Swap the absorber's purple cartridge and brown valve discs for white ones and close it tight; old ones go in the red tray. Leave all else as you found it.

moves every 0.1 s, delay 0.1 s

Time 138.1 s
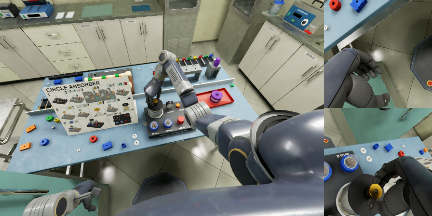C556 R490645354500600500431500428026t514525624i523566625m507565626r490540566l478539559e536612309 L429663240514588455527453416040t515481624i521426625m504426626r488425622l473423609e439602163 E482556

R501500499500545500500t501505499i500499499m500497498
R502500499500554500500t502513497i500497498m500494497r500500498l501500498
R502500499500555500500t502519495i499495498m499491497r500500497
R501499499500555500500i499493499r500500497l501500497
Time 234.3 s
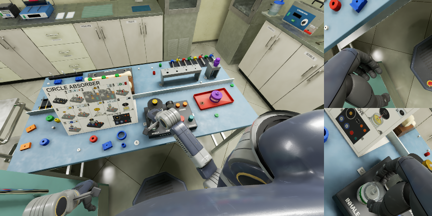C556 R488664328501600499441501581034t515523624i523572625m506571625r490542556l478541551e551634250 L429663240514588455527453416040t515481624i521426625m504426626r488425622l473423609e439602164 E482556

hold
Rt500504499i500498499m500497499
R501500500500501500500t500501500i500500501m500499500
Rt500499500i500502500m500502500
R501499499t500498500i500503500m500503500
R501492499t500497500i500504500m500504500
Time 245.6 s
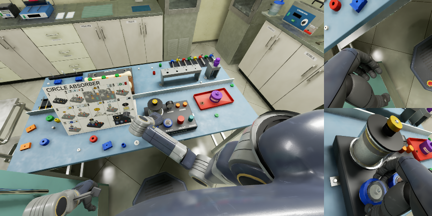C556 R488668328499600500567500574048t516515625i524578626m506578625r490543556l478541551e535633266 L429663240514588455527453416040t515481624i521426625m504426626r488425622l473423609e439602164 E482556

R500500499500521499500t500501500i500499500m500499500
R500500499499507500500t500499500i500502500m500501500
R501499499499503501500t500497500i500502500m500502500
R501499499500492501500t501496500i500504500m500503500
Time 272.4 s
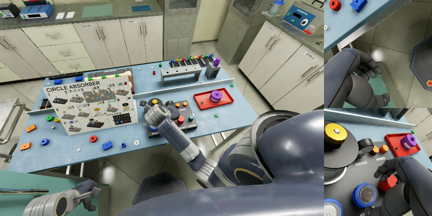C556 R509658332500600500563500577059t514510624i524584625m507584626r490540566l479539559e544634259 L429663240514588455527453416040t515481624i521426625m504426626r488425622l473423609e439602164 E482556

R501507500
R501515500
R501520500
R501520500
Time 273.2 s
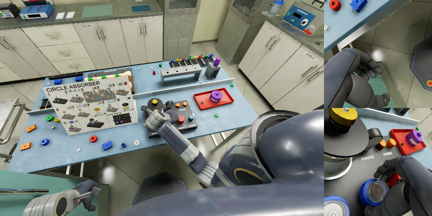C556 R509669332500600500563500577052t515513624i524580625m507580625r490540566l479539559e546634256 L429663240514588455527453416040t515481624i521426625m504426626r488425622l473423609e439602164 E482556

Rt500504500i500495500m500500501
Rt500502500i500499500m500499500
Rt500507500i499497500m500496499r500500498l500500499
Rt501512498i499494499m500494498r500500497l501500497
R501500499500497500500t501515498i499492499m500492498r500500497
R501500500500478500500t502522495i499488498m499489497r500500497l501500497
R501500500500458500500t502523495r500500497
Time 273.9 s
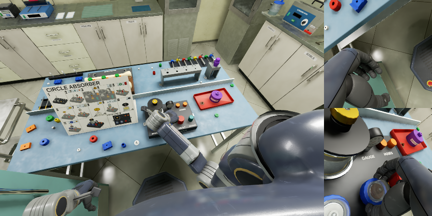C556 R509669332500600500559500581048t516516624i524579625m506579625r490540563l479540557e548634254 L429663240514588455527453416040t515481624i521426625m504426626r488425622l473423609e439602164 E482556

R500500499500450500500t500525495i499487498m500488497r500500497l500500498
R501500499500450501500r500500497l500500498e522494475
R500500499500453501500t499524495l500500498
R500500500501456500500
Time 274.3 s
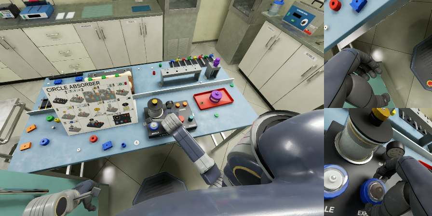C556 R509669332500600499490501600047t516516624i524578625m505578625r490540559l479540554e556632243 L429663240514588455527453416040t515481624i521426625m504426626r488425622l473423609e439602164 E482556

R501500500501458500500r500501498l500501498
R501500500501458500500
R500500500500458500500
R500500500500455500500r499501499l500501499
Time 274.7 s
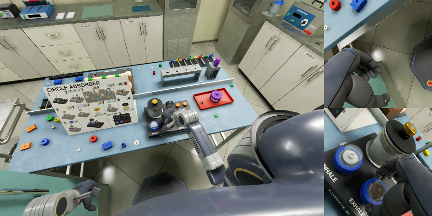C556 R509669332500600500433500575047t515516624i524578625m505578625r491540557l478541552e553633245 L429663240514588455527453416040t515481624i521426625m504426626r488425622l473423609e439602164 E482556

R500500500500451500500
R500500500499448500500
R500500500499447500500m501488497r500502499
R499500500499446500500
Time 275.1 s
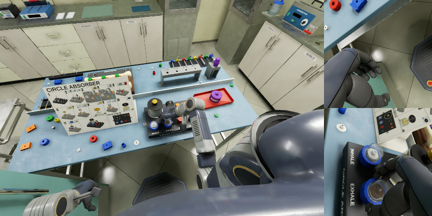C556 R509669332500600500401500511047t515516624i524578625m505578625r490541556l478541551e538634262 L429663240514588455527453416040t515481624i521426625m504426626r488425622l473423609e439602164 E482556

R499499500499446500500t499522496i499489499m501489498
R500499500499461500500t499510499i499495500m500495500r500499500
R500499500499482500500t499500500i500501500m499501500
R499500499500494499500t500499500i499502500m499502500
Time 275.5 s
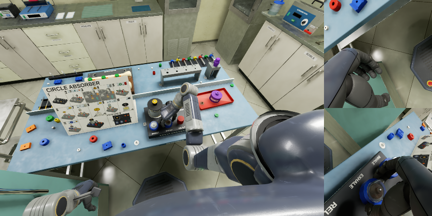C556 R509668332499600500414500450048t516515624i525578626m506578625r490542556l478542551e533631276 L429663240514588455527453416040t515481624i521426625m504426626r488425622l473423609e439602163 E482556

R500500499500497499500t499498500i500503500m500503500
R500499499499514500500t499497500i500504500m500504500
R500500499499537500500t499497500m500502500
R501500498500550499500i500501500
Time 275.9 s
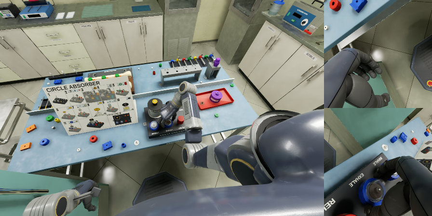C556 R509669332500600500408500462056t515511625i524582626m506582625r490542556l478542551e534632270 L429663240514588455527453416040t515481624i521426625m504426626r488425622l473423609e439602163 E482556

R502499497500554500500
R501499498500553500500r500500503l500499501
R501500499500552500500i499500500m501501500r500499503l501498505
R500500500501549500500r500499507l500499504
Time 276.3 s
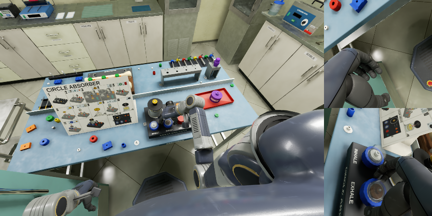C556 R509668332501600499408501539058t515510625i524583626m506582625r490541557l478541552e547634250 L429663240514588455527453416040t515481624i521426625m504426626r488425622l473423609e439602164 E482556

R500500500501545500500l500499503
R500500499500542500500r500500503l500500502
R500500499500541501500r500500502
R499500499501541501500r500500502l501500502
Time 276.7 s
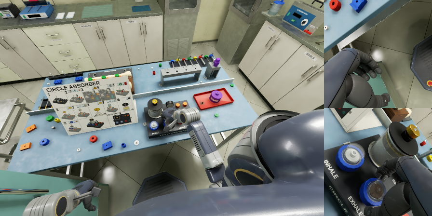C556 R509669332501600499452501588058t515510625i523583625m506583625r490540563l478540556e557632242 L429663240514588455527453416040t515481624i521426625m504426626r488425622l473423609e439602164 E482556

R499500500500543500500r500500502
R500499500500547500500r500500502l500500502
R501499501501550500500l500500502
R501500501500552499500
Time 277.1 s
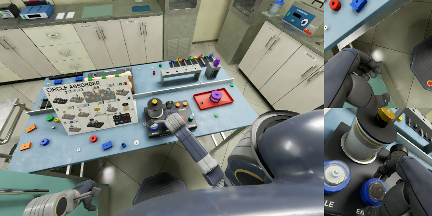C556 R508669332499600500516500599058t515510625i523583625m506583625r490540566l478539558e553633248 L429663240514588455527453416040t515481624i521426625m504426626r488425622l473423609e439602164 E482556

R501500501500553499500
R501499500500554500500
R501499499499548500500t500505500i500495500m500495500
R501500499499527500500
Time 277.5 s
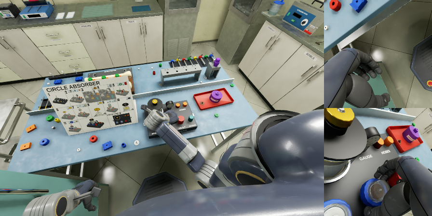C556 R509668332500600501581500559058t515510625i523583625m506583625r490540566l479539559e539634262 L429663240514588455527453416040t515481624i521426625m504426626r488425622l473423609e439602164 E482556

R501500499499507500500t500505500i500495500m500495500
R501500498499499500500t500504500i500501500m500501500
R501500498499491500500t500506499i500497499m500497499r500500499
R501500499500472500500t501515498i499492499m500492498r500500497l500500498
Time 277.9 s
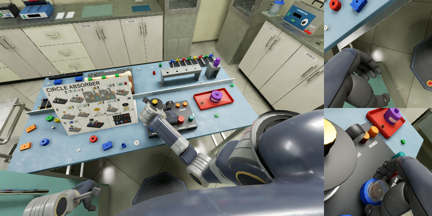C556 R509668332500600500587500548051t515514625i524580626m507581625r490540566l479539559e539634263 L429663240514588455527453416040t515481624i521426625m504426626r488425622l473423609e439602164 E482556

R501500500500455500500t501523495i499486498m499487497l501500497
R501500499500448500500r500500497
R501500499500448501500t501525495i499487498m500487497r500500497l501501498
R501500499500449501500t501524495r500500497l500500498
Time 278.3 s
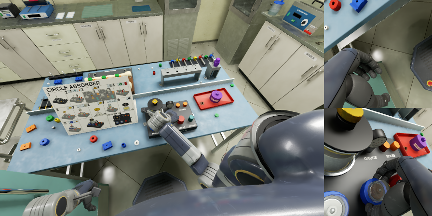C556 R509669332500600500539500592047t516516624i524578625m506578625r490540563l479540557e552634249 L429663240514588455527453416040t515481624i521426625m504426626r488425622l473423609e439602164 E482556

R500500499500450500500r500500497l500500498e520494477
R500500499500454500500
R501500500500458501500r500501497l500501498
R501499500501459501500
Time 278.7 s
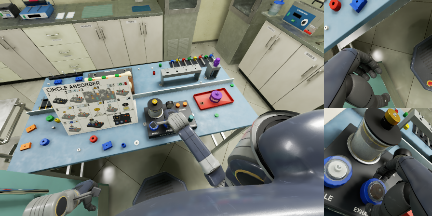C556 R509669332500600499470501595047t515516624i524578625m506578625r490540559l479540554e557632242 L429663240514588455527453416040t515481624i521426625m504426626r488425622l473423609e439602164 E482556

R500500500501458500500
R500500500500457500500r499501498l500501498
R500500500500454500500
R500500500500451500500
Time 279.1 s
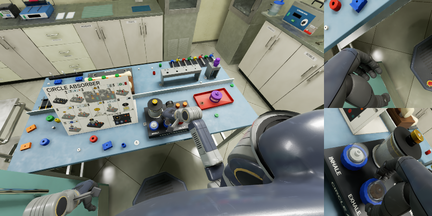C556 R509669332500600500419500559047t516516624i524577625m506578625r490541557l478541552e549634249 L429663240514588455527453416040t515481624i521426625m504426626r488425622l473423609e439602164 E482556

R500500500500449500500r500502499
R500500500500447500500
R500500500499446500500
R500499500499449499500t499520496i499490499m500491498
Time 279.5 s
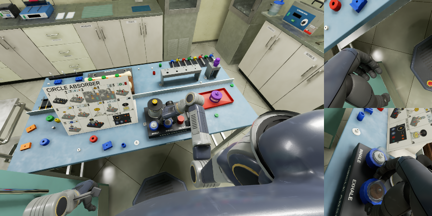C556 R509669332500600501401500486047t516515624i524577625m506578625r490543556l478542551e535633269 L429663240514588455527453416040t515481624i521426625m504426626r488425622l473423609e439602164 E482556

R500499500500466499500t499508499i499496499m500497499
R500499499500485500500t500499500i500501500m500501500r500499500
R500499499500495500500t499498500i500502500m500502500
R500500499499500499500t499497500i500503500m500503500
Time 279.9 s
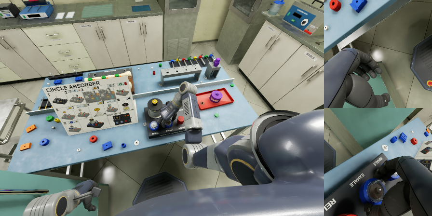C556 R509668332499600501415500448051t517513624i524579625m506579625r490543556l478542551e532631276 L429663240514588455527453416040t515481624i521426625m504426626r488425622l473423609e439602164 E482556

R500500499499518499500t499497500i500504500m500504500
R500500499500540499500i500503500m500502500
R501500498500552500500m500501500
R502499498500554500500t500499500r500500501l500500501
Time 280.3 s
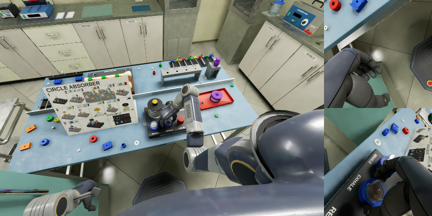C556 R509669332501600500401501484057t516510624i524583625m506582625r490542556l478542551e537633264 L429663240514588455527453416040t515481624i521426625m504426626r488425622l473423609e439602163 E482556

R502499499500552500500t499500500r500498503l500499504
R501500500501550500500m500501500r500498506l500499503
R500500500501547500500r500499504l501498505
R500500499501544500500l500500503
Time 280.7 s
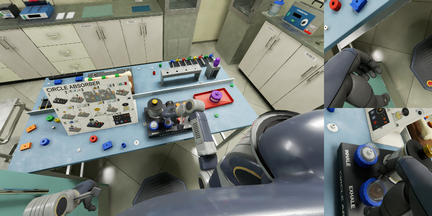C556 R509669332501600499418501557058t516510624i524583625m506583625r490540560l478541554e551633247 L429663240514588455527453416040t515481624i521426625m504426626r488425622l473423609e439602164 E482556

R500500499500542500500r500500502l500500502
R499500499500542501500l500500502
R499500499501542501500r500500502
R500500500501543500500i499500500r500500502
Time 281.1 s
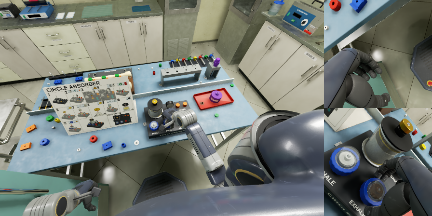C556 R509669332500600499468501595058t515510624i524583625m506583625r490540563l478540558e557632242 L429663240514588455527453416040t515481624i521426625m504426626r488425622l473423609e439602164 E482556

R501499501500547500500r500500502
R501499501500550500500r500500502l501500501
R501499501500552500500
R500500500500554500500r500500501l501499501
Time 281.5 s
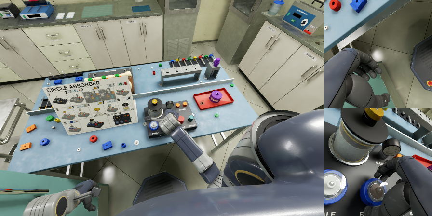C556 R509668332499600500537500593058t515510624i523583625m506583625r490540565l479540559e550634252 L429663240514588455527453416040t515481624i521426625m504426626r488425622l473423609e439602164 E482556

R500500500499555499500
R501499500499546499500t500505500i500495500m500495500
R501499499499524500500
Rt500505500i500495500m500495500
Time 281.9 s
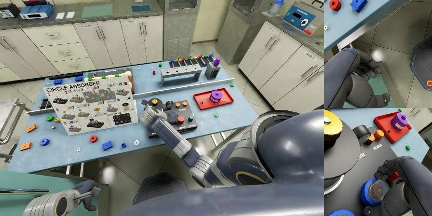C556 R509668332500600501588499547053t516512624i523580625m506581625r490540566l479539560e538633264 L429663240514588455527453416040t515481624i521426625m504426626r488425622l473423609e439602163 E482556

Rt499504500i501500500m500501500
Rt500506500i500497500m500497500l500500499
Rt500515498i499492500m500492499r500500497l500500498
Rt501524495i498487498m500488497l500500497
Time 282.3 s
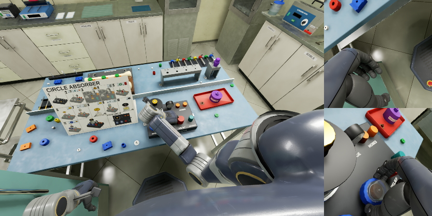C556 R509668332500600500589500546050t516515625i524579625m506580625r490540566l479539559e537633264 L429663240514588455527453416040t515481624i521426625m504426626r488425622l473423609e439602164 E482556

R501500499500491500500t501520496i498489498m500490497r500500497l501500497
R501500499500471500500t501517497i499490499m500491498r500500497
R501500499500454500500t501515497i499492499m500493498r500500497l501501497
R501500499500448500500t500514498m500493499r500500497
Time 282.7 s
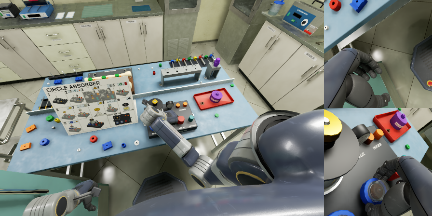C556 R509668332500600500572500569048t516516624i524578625m506579625r490540562l479539556e545634257 L429663240514588455527453416040t515481624i521426625m504426626r488425622l473423609e439602164 E482556

R501500499500447501500t500513498i499493499m500494499r500500497l500500498
R501500499500448501500r500501497l500500498
R501500499501450500500t500512498e521495477
R501500500501454500500l500501498
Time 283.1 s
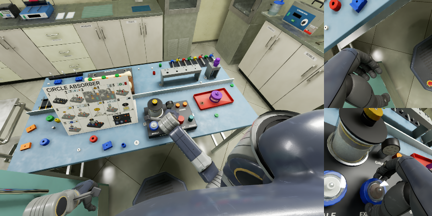C556 R509668332500600499502501600048t516516624i524579625m506579625r491540558l479540553e556632244 L429663240514588455527453416040t515481624i521426625m504426626r488425622l473423609e439603164 E482556

R501500500500458501500t500511498i499493499r499501499
R501500500500459501500m501495499l500501499
R501500500500459500500i499494500r499501499
R500500500500458500500r500501499l500501499
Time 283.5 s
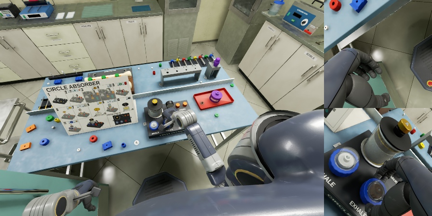C556 R509668332500600500442500582048t516515624i524579625m506579625r490541557l479541551e554633244 L429663240514588455527453416040t515481624i521426625m504426626r488425622l473423609e439602164 E482556

R500500500500455500500t499511499m500495499r500502499
R500500500500451500500
R500500500500448500500
R500500500500446500500
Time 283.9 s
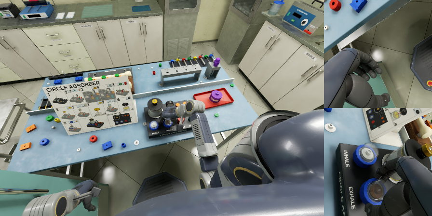C556 R509668332500600500403500526049t516515624i524578626m506579625r490543556l478542550e541634258 L429663240514588455527453416040t515481624i521426625m504426626r488425622l473423609e439602164 E482556

R500500500500446500500
R500500500499448499500t499510499i499496499m500497499
R500500500499465499500t500504500i500499500m500499500
R500500500500485499500t500499500i500501500m500501500
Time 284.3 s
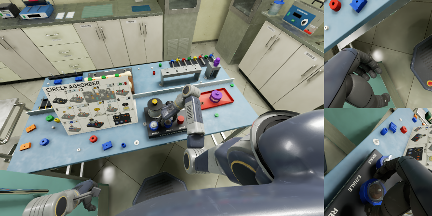C556 R509668332499600500412500453049t517514624i524578625m506578625r490543556l478542550e532631276 L429663240514588455527453416040t515481624i521426625m504426626r488425622l473423609e439602164 E482556

R500500499500495499500t499498500i500502500m500502500
R501500499500500499500t499497500i500503500m500504500
R501500499500519500500t499497500i500503500
R500500499500541500500i500503500r500499501l500500501
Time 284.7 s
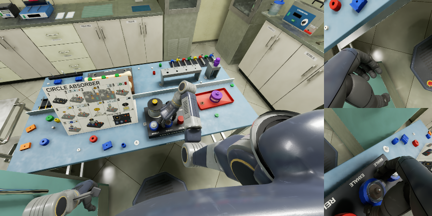C556 R509668332500600500413500450055t516512624i524581625m506581625r490543556l478542550e533631274 L429663240514588455527453416040t515481624i521426625m504426626r488425622l473423609e439602164 E482556

R501500498500552500500t499499500r500498504l500499503
R502499498500554500500r500499503l501497504
R501499499500552500500r500499506l500499504
R500499500500550500500l500499502
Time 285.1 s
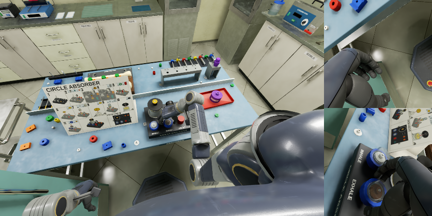C556 R509668332501600500403501524058t516510624i524583625m506583625r490542559l478539554e544634254 L429663240514588455527453416040t515481624i521426625m504426626r488425622l473423609e439602164 E482556

R500500500501547500500l500500502
R500500499501544500500r500500502
R500500499501542500500r500500502l501500502
R500500499500542500500r500500502
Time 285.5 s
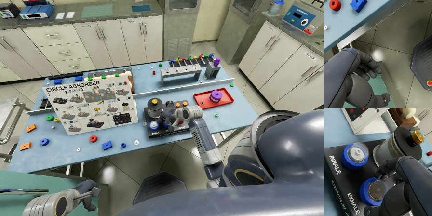C556 R509668332501600499440501580058t515510624i524583625m506583625r490541564l478539556e556632243 L429663240514588455527453416040t515481624i521426625m504426626r488425622l473423609e439602164 E482556

R499500499500542501500l500500502
R499499500501544500500r500499501l500500502
R500499501501547500500
R501499501500549500500
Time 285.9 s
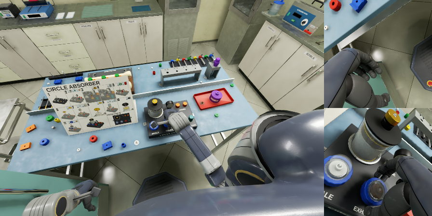C556 R509668332500600500500500600058t515510624i524583625m506583625r490540566l478539559e555633246 L429663240514588455527453416040t515481624i521426625m504426626r488425622l473423609e439602164 E482556

R501500500500552500500
R501500500500554500500
R501500500500555500500
R500499500499546499500t500505500i500495500m500495500
